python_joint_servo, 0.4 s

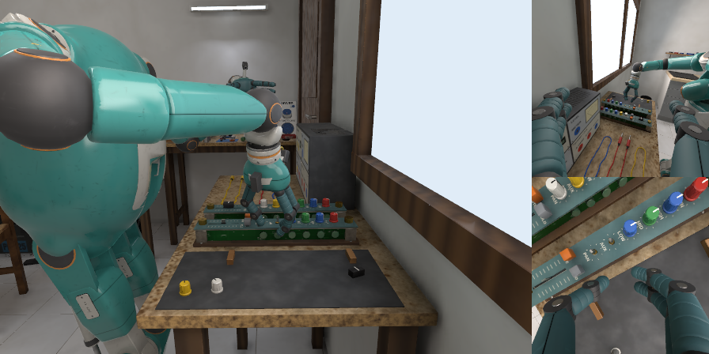R joints 54 66 -53 110 -97 72 -102, 426 -207 65, 7 28 -96, 89 -44 -7, 31, tips 0 -24 145, 12 22 146, -12 26 148. L joints 19 38 37 111 -60 91 -128, 367 293 340, 29 -96 -7, -96 -29 4, 126, tips 0 75 145, 12 -74 147, -12 -74 147. Torso joints 486. Base. Camera 425 -809 314, -1 97 -25, 100 1 -2
right.servo_j([0.942, 1.151, -0.925, 1.923, -1.696, 1.254, -1.772])
right.gripper.move(0.031)
right.move_thumb(0.000, -0.024, 0.145)
right.move_index(0.012, 0.022, 0.146)
right.move_middle(-0.012, 0.026, 0.148)
left.servo_j([0.333, 0.668, 0.646, 1.936, -1.043, 1.594, -2.234])
left.gripper.move(0.126)
left.move_thumb(0.000, 0.075, 0.145)
left.move_index(0.012, -0.074, 0.147)
left.move_middle(-0.012, -0.074, 0.147)
torso.move(0.486)
base.move(0.000, 0.000, 0.000)

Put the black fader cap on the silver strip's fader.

right.servo_j([1.103, 0.997, -1.022, 1.776, -1.976, 1.523, -0.949])
right.gripper.move(0.029)
right.move_middle(-0.012, 0.022, 0.146)
left.servo_j([0.331, 0.666, 0.644, 1.933, -1.045, 1.595, -2.236])
